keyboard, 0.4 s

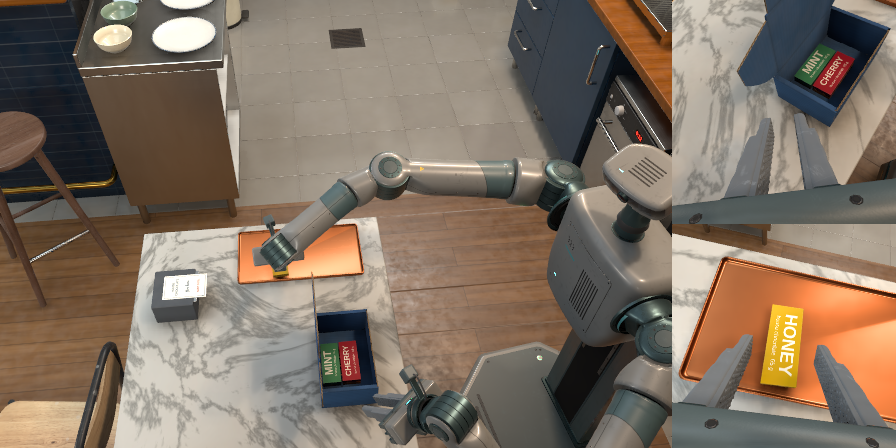R -173 1377 1085, -10 81 58, 99 0 17, 69. L 70 1236 575, -47 77 44, 68 0 73, 24. Base. Camera 1439, -1 75 66, 100 1 0

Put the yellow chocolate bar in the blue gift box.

R> a3 f23 w16
